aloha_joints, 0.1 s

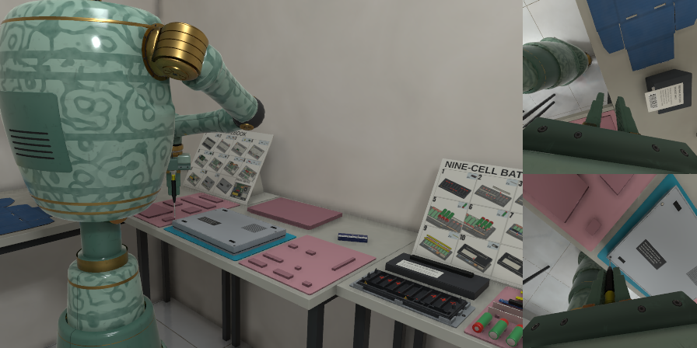R joints 64 9 -98 96 90 -97 -96, 334 19 131, 1 0 -100, 59 -81 0, 14. L joints 42 90 -71 131 90 -79 18, 264 387 199, 1 0 -100, 76 65 1, 22. Torso joints 467. Base. Camera -785 -831 506, 88 42 -22, 43 -90 1
[0.731, 1.563, -1.242, 2.281, 1.566, -1.372, 0.318, 0.20, 1.121, 0.166, -1.711, 1.669, 1.570, -1.698, -1.674, 0.12, 0.467, 0.000, 0.000, 0.000]

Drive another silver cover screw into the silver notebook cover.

[0.731, 1.563, -1.242, 2.280, 1.566, -1.372, 0.318, 0.20, 1.123, 0.167, -1.713, 1.668, 1.570, -1.691, -2.163, 0.00, 0.467, 0.000, 0.000, 0.000]
